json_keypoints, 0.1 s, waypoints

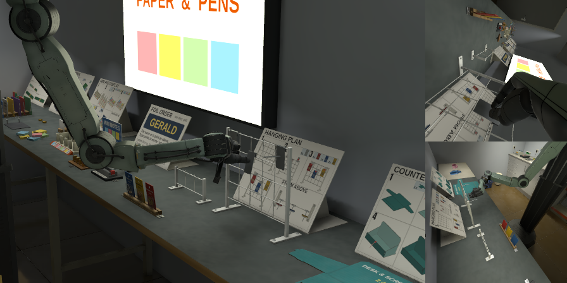R 686 -215 239, 93 -8 -37, 8 100 0, 0, tips 20 47 149, 22 66 150, 8 53 82, -13 49 73. Base. Camera -641 -1647 796, 62 74 -25, 77 -64 1
{"arm": {"points": [575.1, -206.0, 283.3, 685.5, -225.1, 239.1, 687.1, -205.2, 239.1], "thumb": [19.7, 46.7, 148.5], "index": [22.4, 66.3, 150.4], "middle": [8.3, 52.5, 82.4], "ring": [-13.3, 49.4, 73.0]}, "base": [0.0, 0.0, 0.000]}

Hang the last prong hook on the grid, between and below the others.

{"arm": {"points": [577.3, -210.0, 286.9, 687.6, -229.5, 242.7, 689.3, -209.6, 242.7], "thumb": [19.6, 50.6, 147.3], "index": [22.9, 62.3, 149.2], "middle": [8.3, 52.5, 82.3], "ring": [-13.3, 49.4, 73.3]}, "base": [-0.7, 0.0, 0.000]}
